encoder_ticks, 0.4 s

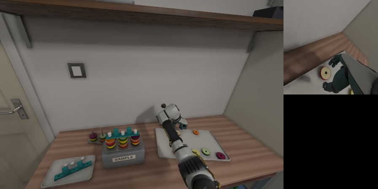R joints 39 34 65 -8 -95 73, 489 -605 52, -1 1 -100, -5 -100 -1, 58, tips 15 10 124, 24 83 125, 6 83 125, -10 40 66, -21 39 60. Torso joints 292. Base. Camera 111 -54 622, 76 -48 -44, -52 -86 4
2492,2434,2792,1961,970,2882,58,15,10,124,24,83,125,6,83,125,-10,40,66,-21,39,60,292,0,0,2048

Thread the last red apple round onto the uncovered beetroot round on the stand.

2485,2437,2773,1961,993,2894,58,15,10,125,24,83,125,6,83,125,-10,41,66,-21,39,60,292,0,0,2048
